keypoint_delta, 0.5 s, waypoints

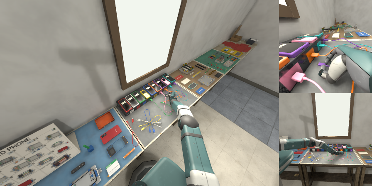R 320 828 682, -41 64 64, 82 -4 57, 2, tips 20 34 107, 19 56 107, 6 46 66. Base. Head 52 50. Camera 825, 0 77 64, 100 0 0

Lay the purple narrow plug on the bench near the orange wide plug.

R497511480500497501493499495t500520487i504483488m500500497 B500500500
